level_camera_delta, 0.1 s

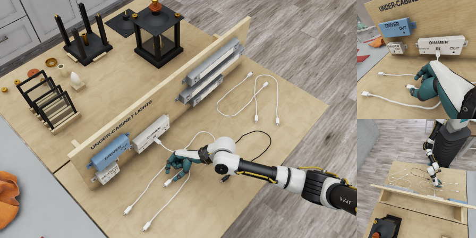R -28 1014 454, -51 69 -52, -72 0 70, 13, tips 15 27 125, 15 66 125, 7 43 74, -10 40 66, -22 39 60. Base. Camera 1058, 0 82 57, 100 0 0

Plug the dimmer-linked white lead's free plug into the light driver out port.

R495513495506500493500t500500500i500500500m500500500r500500499l500500500 B500500500
